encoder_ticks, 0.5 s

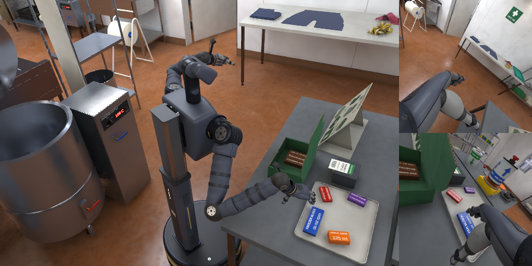R joints -43 23 73 131 63 -82 2, 218 -530 939, 6 9 -99, 89 -45 1, 96, tips 15 -15 122, 21 108 123, 3 108 124, -13 110 120, -27 101 104. L joints 73 61 -36 139 49 -109 147, 492 265 1242, 78 -42 -46, -37 -91 19, 96, tips 15 12 123, 21 -106 124, 4 -106 125, -13 -107 122, -28 -104 102. Torso joints 706. Base. Camera -591 -1058 2104, 41 66 -63, 81 -58 -8
1561,2306,2877,3543,2769,1113,2071,96,15,-15,122,21,108,123,3,108,124,-13,110,120,-27,101,104,2881,2743,1635,3632,2608,808,3715,96,15,12,123,21,-106,124,4,-106,125,-13,-107,122,-28,-104,102,706,0,0,2048

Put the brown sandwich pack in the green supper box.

1629,2356,2810,3521,2545,1079,2314,96,15,-15,122,21,108,122,3,108,124,-13,110,120,-28,104,102,2881,2743,1635,3632,2608,809,3715,96,15,12,123,21,-106,124,4,-106,125,-13,-107,122,-28,-104,102,706,0,0,2048
